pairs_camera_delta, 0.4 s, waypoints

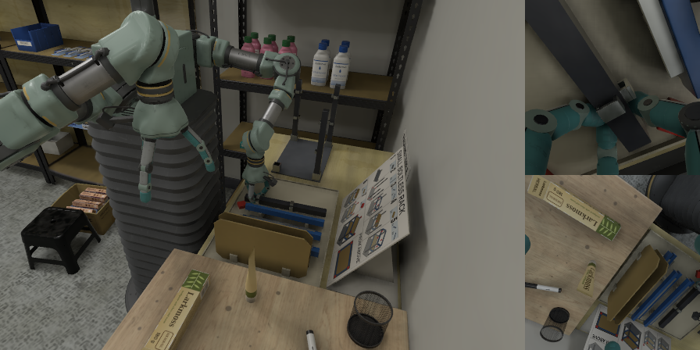R -185 -9 646, -3 82 57, 26 -54 80, 142, tips 0 -82 147, 71 41 147, -71 41 147. L -27 83 1222, -3 83 56, -29 53 -80, 14, tips 0 22 146, 6 -10 142, -6 -10 142. Base. Camera 781, 3 -82 -57

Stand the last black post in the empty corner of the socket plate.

R: position x=+0 y=+0 z=+0 thumb thumb_x=+0 thumb_y=+0 thumb_z=+0 | L: position x=+4 y=-22 z=-16 rotation rx=-0.1 ry=+0.2 rz=-0.3 grip=-14 thumb thumb_x=+0 thumb_y=-25 thumb_z=-13 index index_x=-3 index_y=+17 index_z=-6 middle middle_x=+4 middle_y=+18 middle_z=-7 | base forward=+0 left=+0 turn_left=+0.0
